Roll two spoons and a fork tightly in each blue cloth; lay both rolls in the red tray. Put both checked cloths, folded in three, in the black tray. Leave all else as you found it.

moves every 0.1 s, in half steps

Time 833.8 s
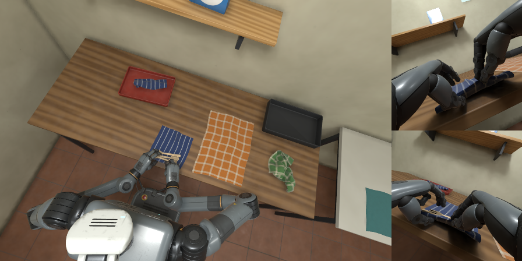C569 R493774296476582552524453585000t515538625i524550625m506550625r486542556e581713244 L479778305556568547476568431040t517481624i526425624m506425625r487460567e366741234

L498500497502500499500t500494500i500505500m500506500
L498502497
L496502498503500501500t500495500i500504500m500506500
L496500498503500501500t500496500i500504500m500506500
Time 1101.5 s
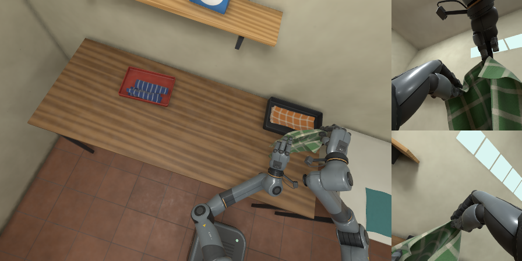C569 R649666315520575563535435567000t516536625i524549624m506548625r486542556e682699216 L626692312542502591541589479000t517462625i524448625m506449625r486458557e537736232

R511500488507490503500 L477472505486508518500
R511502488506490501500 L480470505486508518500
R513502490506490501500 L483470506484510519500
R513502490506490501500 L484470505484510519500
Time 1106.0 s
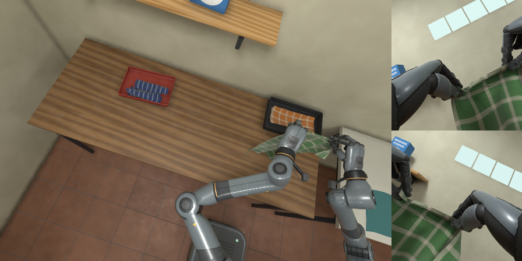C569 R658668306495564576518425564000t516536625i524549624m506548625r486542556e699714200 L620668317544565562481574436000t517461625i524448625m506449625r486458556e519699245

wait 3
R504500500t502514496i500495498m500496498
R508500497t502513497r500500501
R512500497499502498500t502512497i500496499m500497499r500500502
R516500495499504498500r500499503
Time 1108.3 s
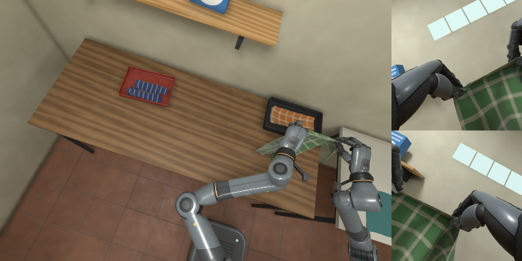C569 R664668304499565576518425564000t519537625i524553625m506549625r487540563e703713198 L621668317545565562481574436000t517461625i524448625m506449625r486458556e519699245

hold
hold
hold
hold
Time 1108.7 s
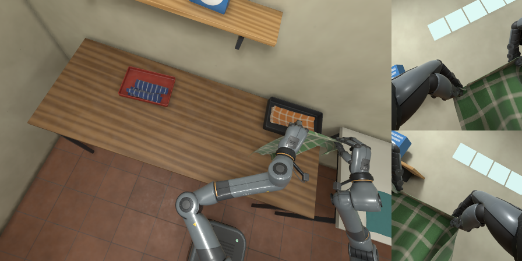C569 R664668304499565576518425564000t519537625i524553625m506549625r487540563e703713198 L621668317545565562481574436000t517461625i524448625m506449625r486458556e519699245

hold
hold
hold
hold
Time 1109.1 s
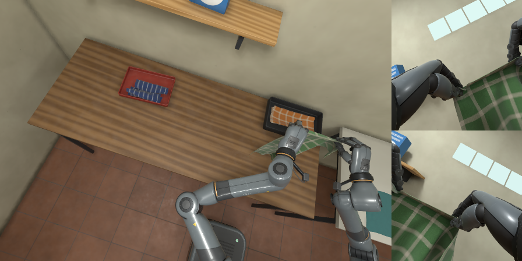C569 R664668304499565576518425564000t519537625i524553625m506549625r487540563e703713198 L621668317545565562481574436000t517461625i524448625m506449625r486458556e519699245

hold
hold
hold
hold
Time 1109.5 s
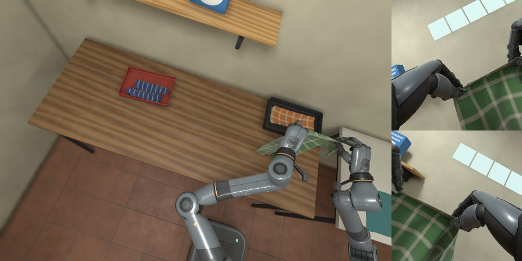C569 R664668304499565576518425564000t519537625i524553625m506549625r487540563e703713198 L621668317545565562481574436000t517461625i524448625m506449625r486458556e519699245

hold
hold
hold
hold
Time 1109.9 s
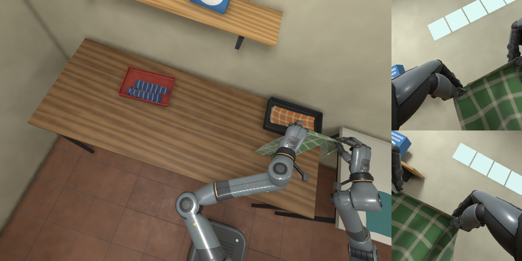C569 R664668304499565576518425564000t519537625i524553625m506549625r487540563e703713198 L621668317545565562481574436000t517461625i524448625m506449625r486458556e519699245

hold
hold
hold
hold
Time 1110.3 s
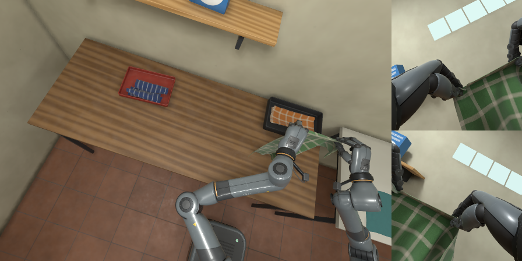C569 R664668304499565576518425564000t519537625i524553625m506549625r487540563e703713198 L621668317545565562481574436000t517461625i524448625m506449625r486458556e519699245

hold
hold
R511500498
R515500498499502498500
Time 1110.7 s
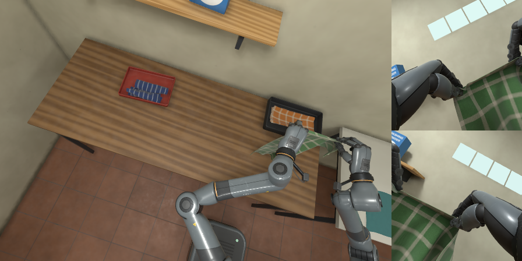C569 R664668304499565576518425564000t519537625i524553625m506549625r487540563e703713197 L621668317545565562481574436000t517461625i524448625m506449625r486458556e519699245

R518498496
R522498494499504498500
R525500494
R527500495
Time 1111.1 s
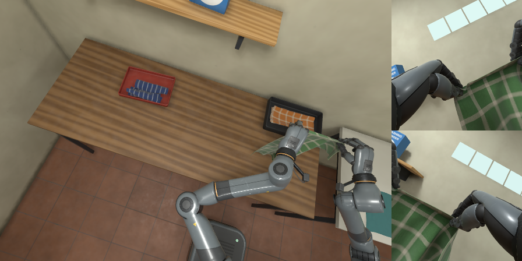C569 R667668303500565576518426564000t520537625i524553626m506549625r487540563e704713196 L621668316545565561481574436000t517461625i524448625m506449625r486458556e519699245

R527498495499504498500t497509498
R527498495
R522500494501504497500
R524500492
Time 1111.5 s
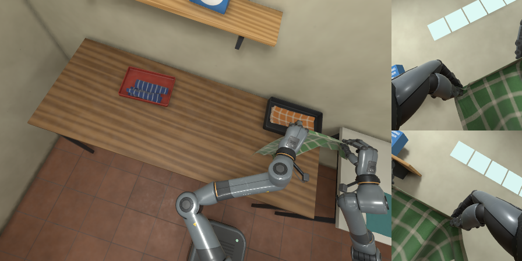C569 R671668302502565576518425564000t519537625i524553625m506549626r487540563e706714195 L621668316545565561481574436000t517461625i524448625m506449625r486458556e519699245

R525498494
R518498496499502498500
R514500496
R512500497
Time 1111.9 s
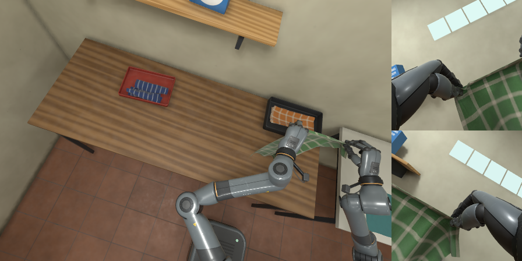C569 R673668302502565576518425564000t519537625i524553625m506549625r487540563e707714193 L621668317545565562481574436000t517461625i524448625m506449625r486458556e519699245

hold
hold
hold
hold
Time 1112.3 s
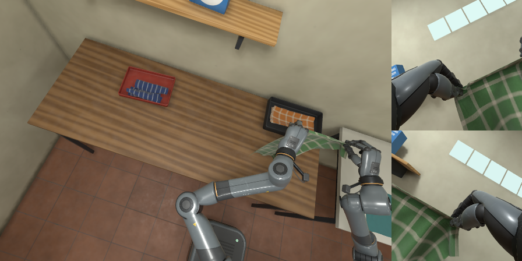C569 R673668302502565576518425564000t519537625i524553625m506549625r487540563e707714193 L621668317545565561481574436000t517461625i524448625m506449625r486458556e519699245

hold
hold
hold
hold
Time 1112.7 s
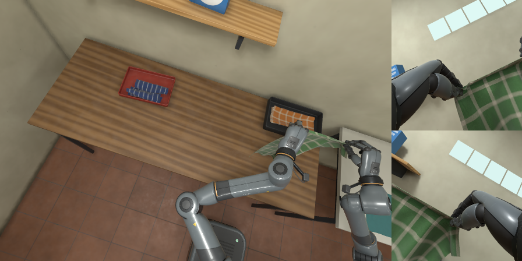C569 R673668302502565576518425564000t519537625i524553625m506549625r487540563e707714193 L621668317545565561481574436000t517461625i524448625m506449625r486458556e519699245

hold
hold
hold
hold
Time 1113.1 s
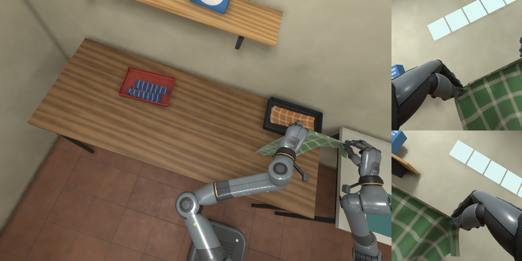C569 R673668302502565576518425564000t519537625i524553625m506549625r487540563e707714193 L621668317545565561481574436000t517461625i524448625m506449625r486458556e519699245

hold
hold
hold
hold
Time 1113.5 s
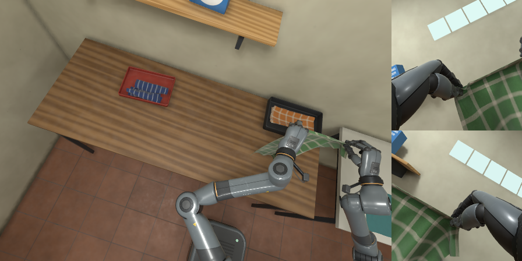C569 R673668302502565576518425564000t519537625i524553625m506549625r487540563e707714193 L621668316545565561481574436000t517461625i524448625m506449625r486458556e519699245

hold
hold
hold
hold
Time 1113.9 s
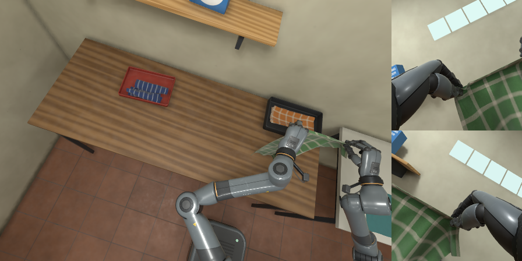C569 R673668302502565576518425564000t519537625i524553625m506549625r487540563e707714193 L621668317545565561481574436000t517461625i524448625m506449625r486458556e519699245

hold
hold
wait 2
R506498499499500494500t498510497i499493498m500496498
R506498499496498490500t499514495i499491497m500494497r500501499
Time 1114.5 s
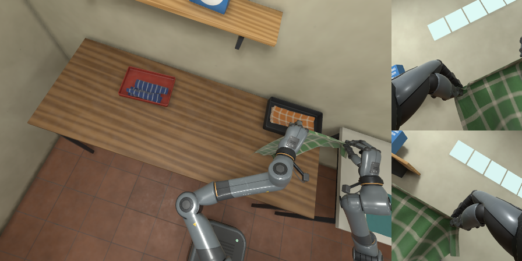C569 R673668302503566575516425564000t519537625i524553626m506549625r487540563e708713193 L621668317545565561481574436000t517461625i524448625m506449625r486458556e519699245

R504498500496494486500t499517494i499489496m500493496r500500497
R503498501496490482500
R501498502495490477500r500500497
R500500500495490477500r500501497
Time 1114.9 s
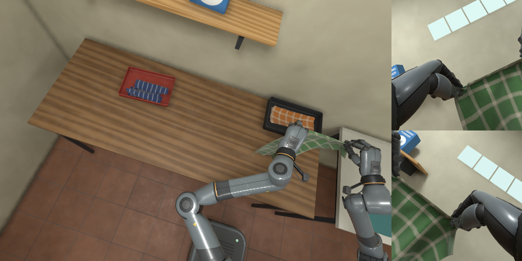C569 R673667302505567574505426567000t519537625i524552625m506548625r487540560e710710192 L621668317545565562481574436000t517461625i524448625m506449625r486458556e519699245

R500500500494490478500
R500498500494488478500r500501498
R498498501495488477500r500501499
R498500501496490479500r500501499
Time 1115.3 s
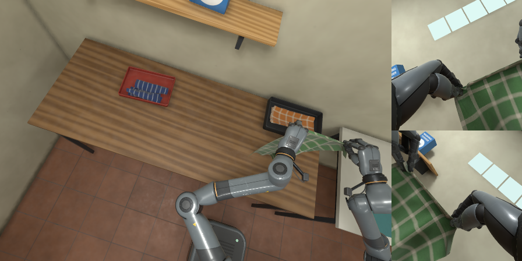C569 R672668302510569572487429570000t519537625i524552625m506548625r487542557e713705191 L621668317545565562481574436000t517461625i524448625m506449625r486458556e519699245

R498500501496490479500
R498498501494488478500
R498500501494488478500e513466494
R498500501496490479500
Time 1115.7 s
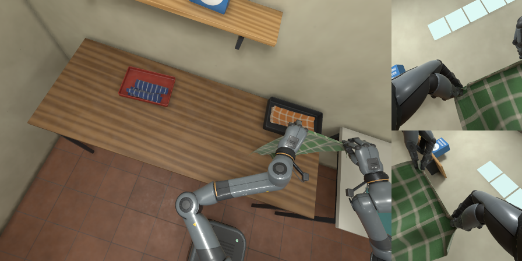C569 R671668302515569570469436570000t518537625i524552625m506548625r486543557e715699190 L620668317545565562481574436000t517461625i524448625m506449625r486458556e519699245

R498500501496490482500
R498500501495492484500
R500500500497494488500
R500500500498496489500
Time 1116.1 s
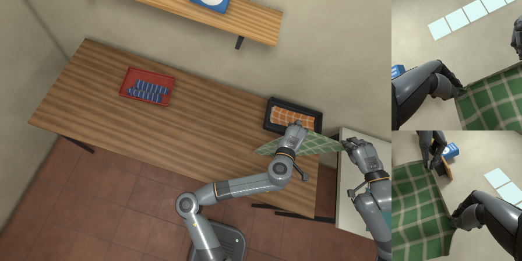C569 R671668303519569570458442569000t518537625i524552625m506548625r486543557e716696190 L620668317545565562481574436000t517461625i524448625m506449625r486458556e519699245

hold
hold
hold
R503500501
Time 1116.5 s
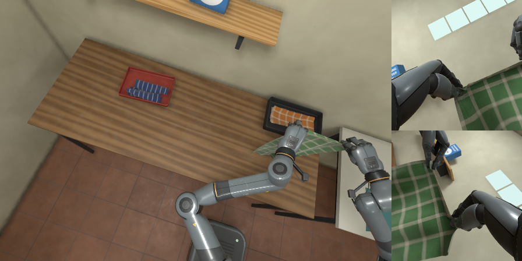C569 R670668303520569570456443569000t518537625i524552625m506548625r486543557e716695190 L620668317544565562481574436000t517461625i524448625m506449625r486458556e519699245

hold
hold
hold
hold
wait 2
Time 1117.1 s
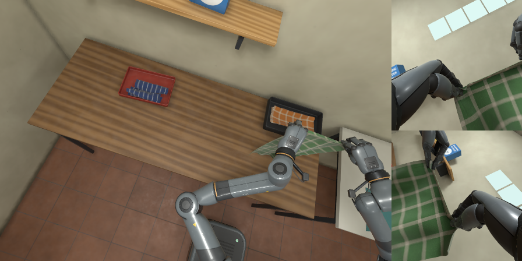C569 R670668303520569570456443569000t518537625i524552625m506548625r486543557e716695190 L620668317544565562481574436000t517461625i524448625m506449625r486458556e519699245

R506502510 L502504511500498500500
R508504521 L505508523
R512508535 L508514535499496503500
R515512547 L511520545500494504500
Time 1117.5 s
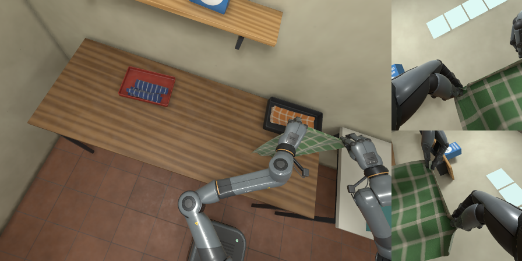C569 R672669308520569569456443569000t518537625i524552625m506548625r486543557e715695192 L622670322542566562481574435000t517461625i524448625m506449625r486458556e521699246

R516510552 L512522549500494504500
R516512549 L512520549499494503500e526496512
R514514545 L512522549498494504500
R514522541 L510524546499494506500
